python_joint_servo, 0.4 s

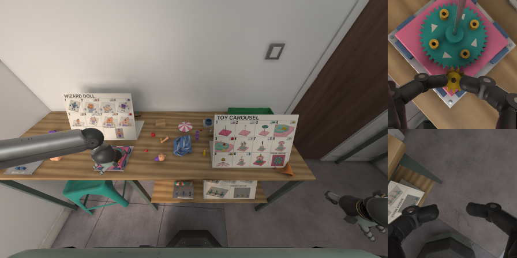R joints 97 122 -117 127 -59 -38 -127, 268 -600 75, 25 -37 -89, -82 -57 0, 32, tips 0 -25 129, 23 103 129, 0 24 131, -23 100 131. L joints 89 66 -115 115 -66 -43 -89, 500 427 56, 39 35 -85, 69 -72 2, 13, tips 0 17 129, 23 -91 138, 0 -13 131, -23 -84 142. Torso joints 750. Base. Head 0 46. Camera 133 -1 678, 69 0 -72, 0 -100 0
right.servo_j([1.695, 2.121, -2.036, 2.225, -1.035, -0.659, -2.222])
right.gripper.move(0.032)
right.move_thumb(0.000, -0.025, 0.129)
right.move_index(0.023, 0.103, 0.129)
right.move_middle(0.000, 0.024, 0.131)
right.move_ring(-0.023, 0.100, 0.131)
left.servo_j([1.552, 1.146, -2.009, 2.012, -1.145, -0.745, -1.551])
left.gripper.move(0.013)
left.move_thumb(0.000, 0.017, 0.129)
left.move_index(0.023, -0.091, 0.138)
left.move_middle(0.000, -0.013, 0.131)
left.move_ring(-0.023, -0.084, 0.142)
torso.move(0.750)
base.move(0.000, 0.000, 0.000)
head.move(0.000, 0.802)

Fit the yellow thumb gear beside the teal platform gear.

right.move_thumb(0.000, -0.026, 0.129)
right.move_index(0.023, 0.102, 0.129)
right.move_ring(-0.023, 0.103, 0.129)
left.servo_j([1.519, 1.135, -2.018, 1.987, -1.096, -0.761, -1.576])
left.gripper.move(0.000)
left.move_thumb(0.000, 0.015, 0.128)
left.move_index(0.023, -0.092, 0.138)
left.move_middle(0.000, -0.008, 0.129)
